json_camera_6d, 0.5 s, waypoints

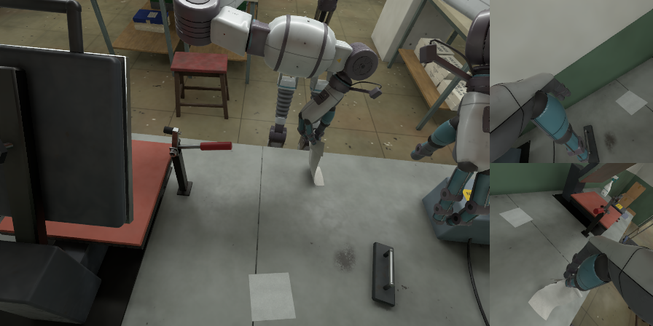R 225 -84 850, 12 64 76, -95 28 -9, 0, tips 21 51 154, 33 64 155, 7 62 155. L 349 36 493, -6 62 78, 8 -77 63, 119, tips 22 14 152, 30 -130 154, 6 -130 154. Camera 1574, 6 -62 -78
{"right": {"position": [0.225, -0.084, 0.850], "rotation": [0.273, 0.716, -0.642, -0.955, 0.283, -0.090], "gripper": 0.000, "thumb": [0.021, 0.051, 0.154], "index": [0.033, 0.064, 0.155], "middle": [0.007, 0.062, 0.155]}, "left": {"position": [0.349, 0.036, 0.493], "rotation": [-0.995, -0.101, 0.007, 0.083, -0.774, 0.627], "gripper": 0.119, "thumb": [0.022, 0.014, 0.152], "index": [0.030, -0.130, 0.154], "middle": [0.006, -0.130, 0.154]}}

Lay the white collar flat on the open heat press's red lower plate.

{"right": {"position": [0.148, -0.150, 0.783], "rotation": [0.363, 0.686, -0.631, -0.909, 0.409, -0.078], "gripper": 0.000, "thumb": [0.024, 0.081, 0.142], "index": [0.029, 0.047, 0.147], "middle": [0.007, 0.052, 0.149]}, "left": {"position": [0.348, 0.037, 0.494], "rotation": [-0.995, -0.101, 0.007, 0.083, -0.775, 0.626], "gripper": 0.119, "thumb": [0.022, 0.014, 0.152], "index": [0.030, -0.130, 0.154], "middle": [0.006, -0.130, 0.154]}}
